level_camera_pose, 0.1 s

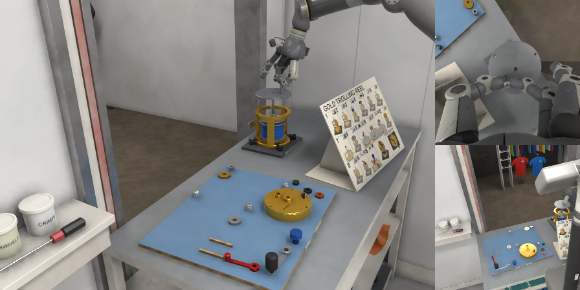R 220 459 1550, -32 95 -3, -30 -7 95, 6, tips 0 -17 157, 30 94 176, 0 12 160, -30 95 177. Base. Camera 1522, -2 41 91, 100 4 0
R555615638468595497470493595006t500500500i500500500m500500500r500500500 B500500500

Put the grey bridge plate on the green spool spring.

R555617637468595497470493595000t500509496m500481488
